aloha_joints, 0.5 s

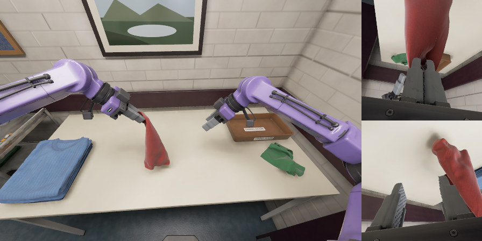R joints 96 53 99 102 -42 -86 11, 521 -115 313, 11 55 -83, -90 41 15, 50. L joints 137 59 60 108 -22 -76 -18, 484 148 378, 13 -59 -79, 98 20 2, 6. Torso joints 751. Base. Head 0 43. Camera 133 0 692, 73 0 -68, 0 -100 0
[2.394, 1.031, 1.054, 1.880, -0.376, -1.322, -0.319, 0.07, 1.678, 0.927, 1.719, 1.787, -0.742, -1.495, 0.194, 0.53, 0.751, 0.000, 0.000, 0.000, 0.001, 0.752]

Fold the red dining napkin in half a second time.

[2.441, 0.903, 1.088, 1.746, -0.241, -1.573, -0.261, 0.00, 1.458, 0.972, 1.857, 1.782, -0.653, -1.412, -0.295, 0.53, 0.749, 0.000, 0.000, 0.000, -0.002, 0.753]
